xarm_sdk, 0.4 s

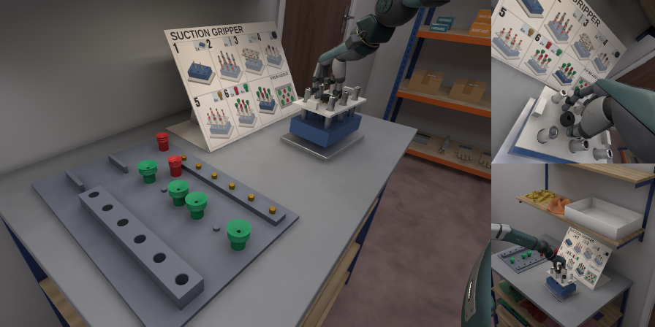R 558 -135 138, 0 0 -100, 96 -29 0, 7, tips 1 31 124, 31 61 125, 6 45 70. Base. Camera 224 507 365, 57 -62 -54, -71 -70 5
arm.set_servo_cartesian([557.7, -134.6, 137.5, -179.9, 0.1, 73.3])
arm.set_gripper_position(63)
arm.move_thumb(0.9, 31.0, 124.4)
arm.move_index(30.9, 61.0, 125.0)
arm.move_middle(6.4, 45.1, 69.7)
base.move(0.0, 0.0, 0.0)

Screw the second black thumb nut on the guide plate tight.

arm.set_gripper_position(0)
arm.move_thumb(16.1, 44.2, 122.8)
arm.move_index(22.0, 46.0, 120.6)
arm.move_middle(6.4, 45.1, 68.9)
